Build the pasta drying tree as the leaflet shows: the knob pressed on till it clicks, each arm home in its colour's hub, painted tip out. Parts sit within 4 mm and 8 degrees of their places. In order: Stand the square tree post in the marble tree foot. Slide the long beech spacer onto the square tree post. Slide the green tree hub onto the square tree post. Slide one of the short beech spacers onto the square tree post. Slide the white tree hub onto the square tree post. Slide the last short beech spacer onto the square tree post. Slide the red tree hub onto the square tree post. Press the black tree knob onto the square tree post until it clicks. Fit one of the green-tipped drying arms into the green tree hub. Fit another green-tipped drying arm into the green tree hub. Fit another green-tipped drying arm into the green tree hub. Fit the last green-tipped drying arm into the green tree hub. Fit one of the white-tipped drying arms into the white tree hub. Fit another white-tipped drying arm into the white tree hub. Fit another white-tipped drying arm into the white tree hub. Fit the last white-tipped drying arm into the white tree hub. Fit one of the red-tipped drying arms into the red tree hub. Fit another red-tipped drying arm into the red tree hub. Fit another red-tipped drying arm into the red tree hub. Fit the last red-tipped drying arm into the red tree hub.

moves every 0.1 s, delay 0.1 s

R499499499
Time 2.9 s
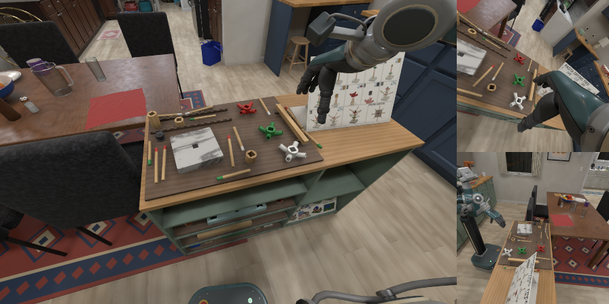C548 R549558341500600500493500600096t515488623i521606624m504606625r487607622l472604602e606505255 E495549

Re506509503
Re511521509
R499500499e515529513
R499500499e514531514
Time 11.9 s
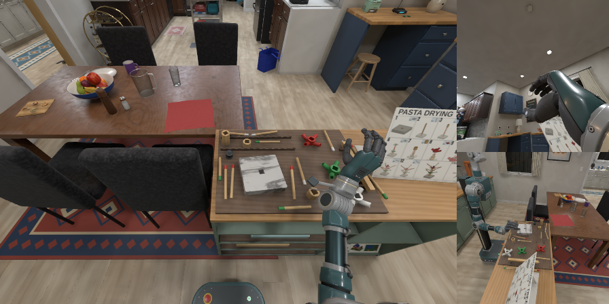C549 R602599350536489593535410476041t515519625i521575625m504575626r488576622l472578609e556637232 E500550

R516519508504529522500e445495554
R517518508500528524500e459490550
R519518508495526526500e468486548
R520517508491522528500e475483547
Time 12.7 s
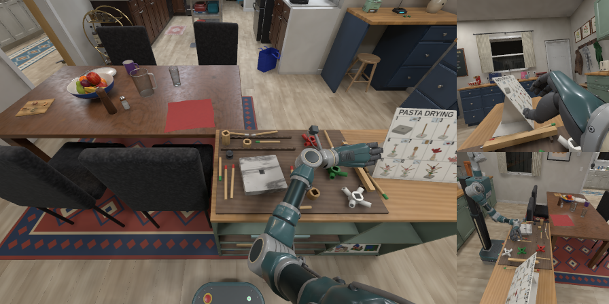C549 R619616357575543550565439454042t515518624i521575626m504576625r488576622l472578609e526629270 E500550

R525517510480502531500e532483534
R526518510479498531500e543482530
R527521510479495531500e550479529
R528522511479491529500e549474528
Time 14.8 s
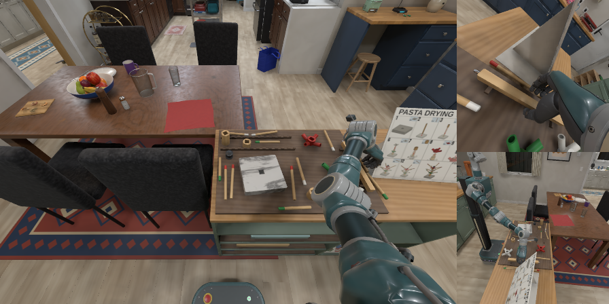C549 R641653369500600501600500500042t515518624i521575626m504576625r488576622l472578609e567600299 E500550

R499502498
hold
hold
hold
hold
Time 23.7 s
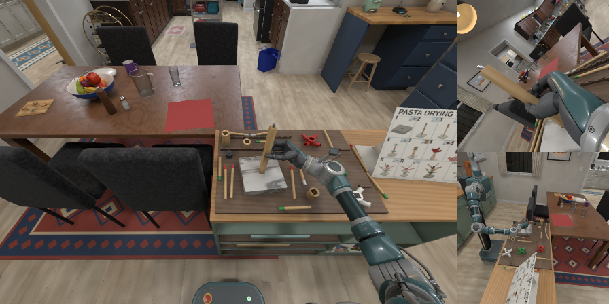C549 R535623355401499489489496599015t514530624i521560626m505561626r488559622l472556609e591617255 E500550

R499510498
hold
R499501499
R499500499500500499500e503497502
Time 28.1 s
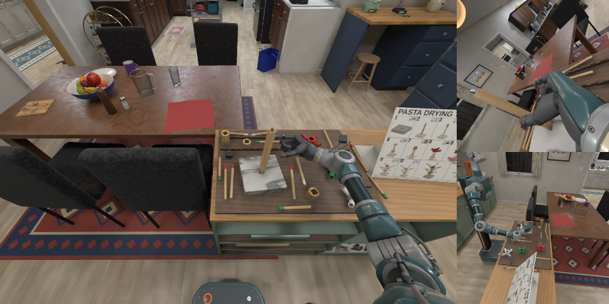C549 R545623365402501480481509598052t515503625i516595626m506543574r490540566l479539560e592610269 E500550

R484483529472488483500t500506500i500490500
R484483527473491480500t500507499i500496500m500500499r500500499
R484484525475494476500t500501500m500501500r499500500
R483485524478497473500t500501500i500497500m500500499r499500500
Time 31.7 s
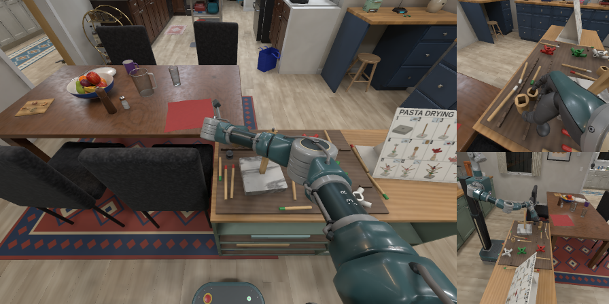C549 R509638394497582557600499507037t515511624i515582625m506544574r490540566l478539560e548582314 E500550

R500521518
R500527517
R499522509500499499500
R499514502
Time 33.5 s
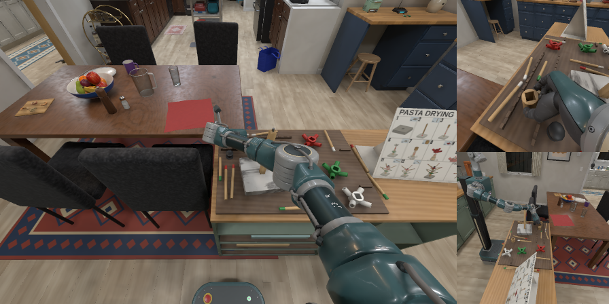C549 R509648401497583556600499508023t515520625i515572626m506544574r490540566l478539560e539587312 E500550

Rt504539485i506463484m500500497
Rm500500497r500500497l501500497
Rt504539485i507462484m500500497r500500497
Rm500500497l501500498
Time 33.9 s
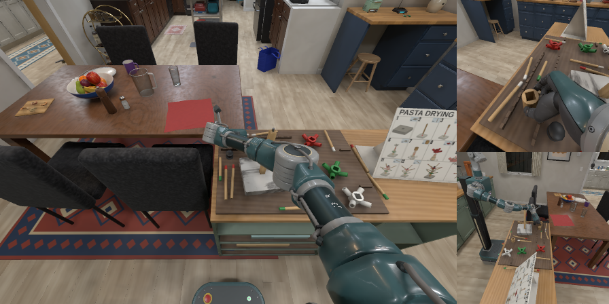C549 R509648400497583556600499508019t515523624i514571625m506544570r490540563l479539556e539586312 E500550

Ri507462483m500500497r500500497l500500498
hold
Rm500500497r500501497l500500498
R500492499
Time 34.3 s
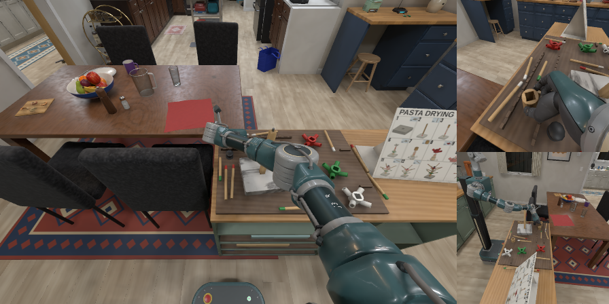C549 R509648400497583556600499508019t515523624i515570625m506544567r490540560l479539554e539586312 E500550

R500480499m500500497r500501498l500501498
R501464497500498500500e518483506
R503450492500493500500e534476507
R507441488500489500500m500501499r499501499l500501499e546472504
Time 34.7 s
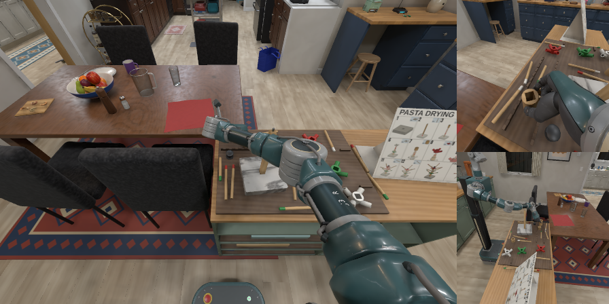C549 R510639400496583556600499510019t515523624i515570625m506544564r490541557l479540552e543583313 E500550

R510439484500485500500e553471499
R511438482500482500500e554469495
R512439480500480500500t505539484r500501499l500501499e553470491
R512439480500478500500e550471487
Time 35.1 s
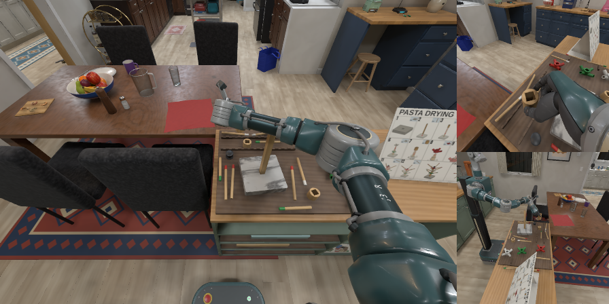C549 R513615393484583554595499531020t515523624i515570625m506545563r490542557l478541551e563572314 E500550

R511441481500477500500e548472483
R511441481500477500500e544471481
R511442481500477500500e543473477
R513443478500477500500e540475475
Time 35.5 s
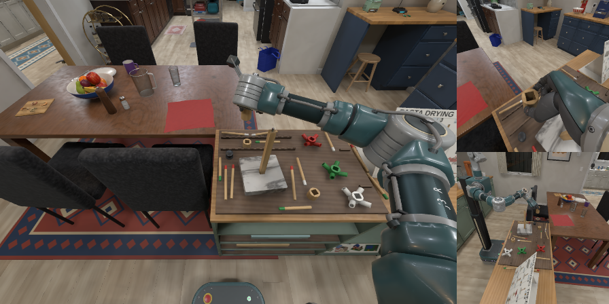C549 R518592386468583546581499558020t515523624i515571625m506545563r490542556l478542551e582560307 E500550

R515445474500477501500
R518454467500478500500
R522464459500480500500
R525481453500482500500e543497452
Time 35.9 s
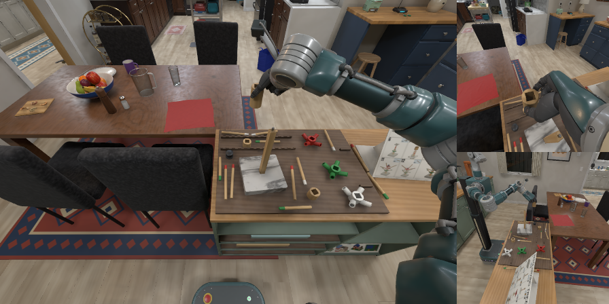C549 R524571374456583534559499580020t515523624i515571625m506545563r490542556l478542551e598551296 E500550

R527497450500484500500e541500446
R523511457500487500500
R514521471499492500500
R505520486499496500500
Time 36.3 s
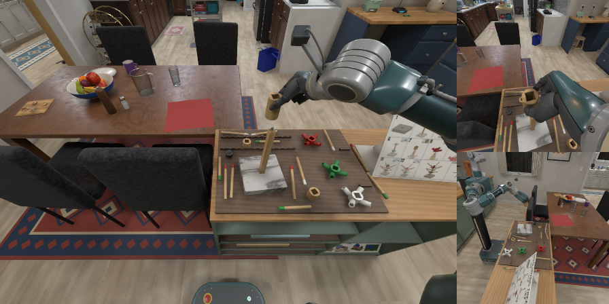C549 R533571356450583524542499591020t515523624i515571625m506545563r490542556l478542551e613551277 E500550

R500511495
R499503498
hold
hold
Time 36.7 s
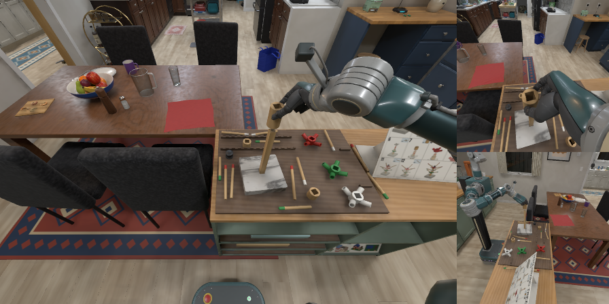C549 R534575354449583522540500592020t515523624i515571625m506545563r490542556l478542551e615553271 E500550

R501502499500503500500
R502505500499505500500
R501508499
R499508499
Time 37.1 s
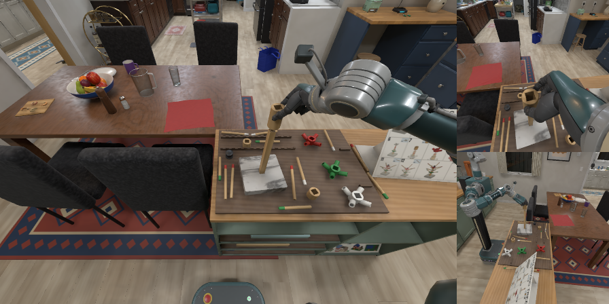C549 R535577354450583524544500590020t515523624i515571625m506545563r490542556l478542551e615553272 E500550

R499509499
R499509499
R499509499
R498511499
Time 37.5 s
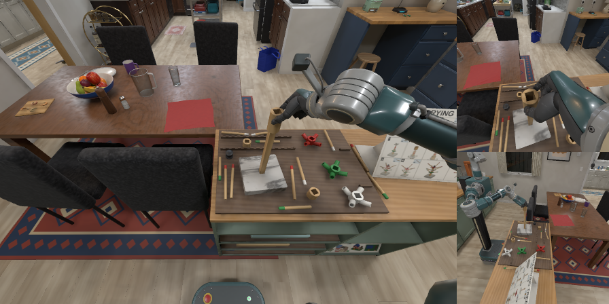C549 R535581354450583524544501590020t515523624i515571625m506545563r490542556l478542551e615554271 E500550

R498523499t506538484r500501500
R499537499
R499545498
R499545498e501512496
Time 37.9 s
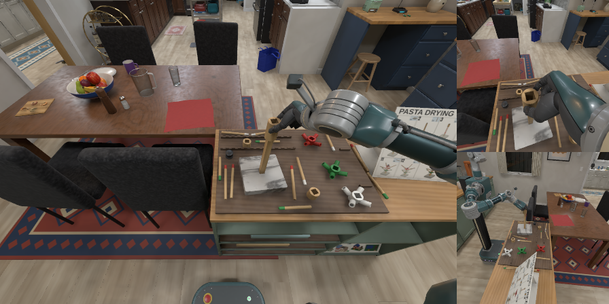C549 R535592354450583524544501590020t516523624i515571625m506545563r490543556l478542551e616557271 E500550

R499545498
R499546499
R499546499
R500545499500501500500
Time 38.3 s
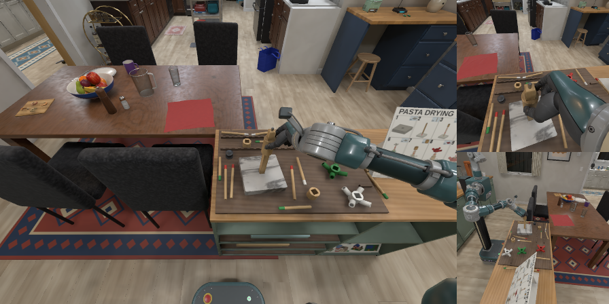C549 R535610354450583524544501590020t516523624i515571625m506545563r490543556l478542551e615563270 E500550

R499545498
R499546498e495516502
R499545499
R500543499
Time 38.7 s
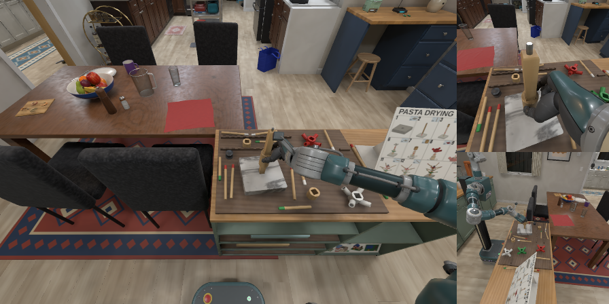C549 R535629354450583524544500590020t516523624i516571625m506545563r490543556l478542551e614571271 E500550

R500534499
R499521498
R499509499
hold
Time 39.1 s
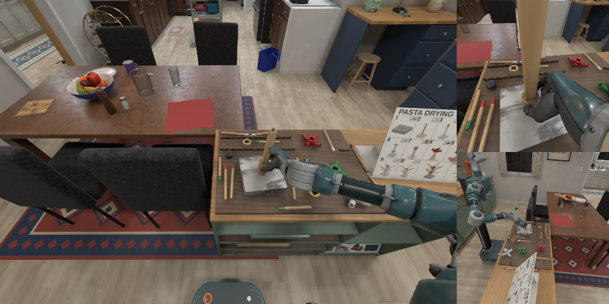C549 R535641354450583525544500590020t517523624i516571625m506545563r490543556l478542551e612577271 E500550

hold
Rt502530490i504470489
Rt501510498i501489498
Rt500499500i500501500
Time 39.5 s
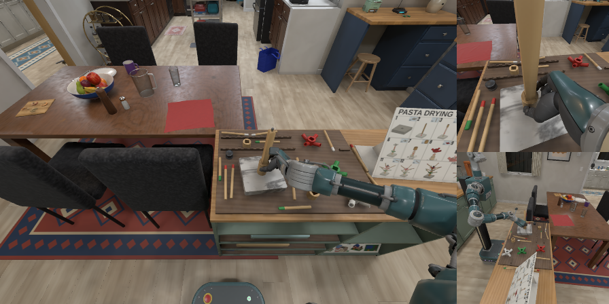C549 R535641355450583525544500590020t517523624i517571625m506545563r490543556l478542551e612577272 E500550

Rt500499500i499501500
Rt500499500i500502500
R499499499t500499500i500502500
Rt500494500i500505500m500500502r500499501l500499501
Rt499489500i499511500m500499506r500500503
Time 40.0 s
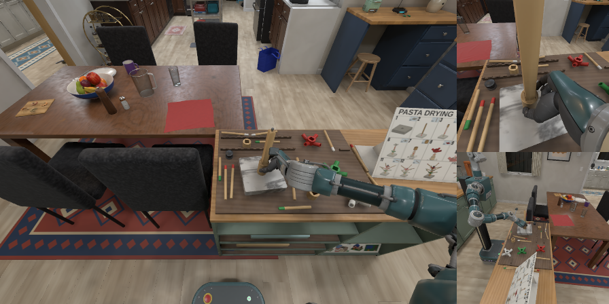C549 R535642354450583524545501590024t517520624i516573626m506545563r490543556l478542551e612577271 E500550

Rt498491500i499508500m500500506r500499504l501498505
Rt498496500i499504500m500500506r500497505l501499504
Rm500500505r500498506l501499506
Rm500499505
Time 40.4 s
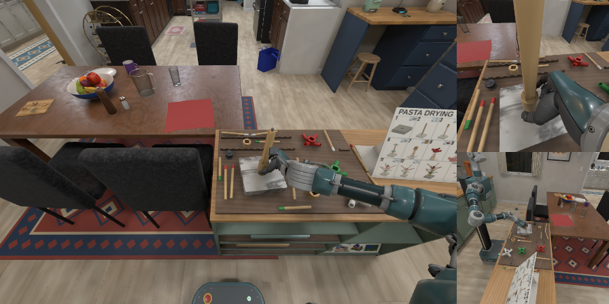C549 R535642354450583524545501590038t515510624i515582626m506544569r490542560l478540554e612577271 E500550

R500497498r500501503l500499504
R506485496r500500502l500500502
R515471493500500499500l500500501
R529465490497500494500
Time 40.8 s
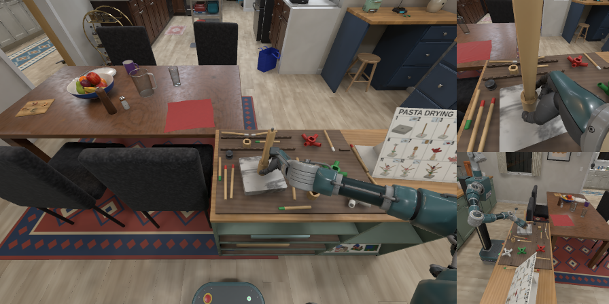C549 R536640354450583524545501590037t515511624i515582626m506543574r490541565l478539559e612576270 E500550

R541470489493500489500
R548482495489499484500e511472486
R551494502485498481500e505479496
R551503509480496482500e500486506
